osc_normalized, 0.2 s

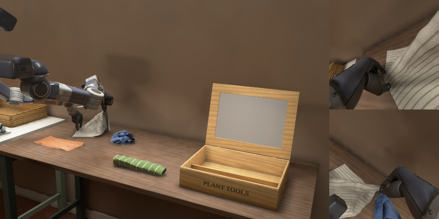R 720 -105 986, 9 0 -100, 100 0 9, 0, tips 15 40 125, 17 51 125, 6 45 63, -10 43 56, -22 41 51. L 685 85 843, 0 0 -100, -94 -34 0, 19, tips 15 -23 125, 15 -71 126, 7 -44 74, -10 -40 66, -21 -39 60. Base. Camera -971 -1387 1538, 86 44 -25, 46 -89 2

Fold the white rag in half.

[0.000, 0.000, 0.000, 0.000, 0.000, 0.000, 1.00, 0.000, 0.000, 0.000, 0.000, 0.000, 0.000, 0.000, 0.000, 0.000, 0.000, 0.000, 0.000, 0.000, 0.000, 0.000, 0.000, 0.000, -0.014, 0.000, 0.000, 0.000, 0.61, 0.000, 0.000, 0.000, 0.000, 0.000, 0.000, 0.000, 0.000, 0.000, 0.000, 0.000, 0.000, 0.000, 0.000, 0.000, 0.000, 0.000, 0.000]
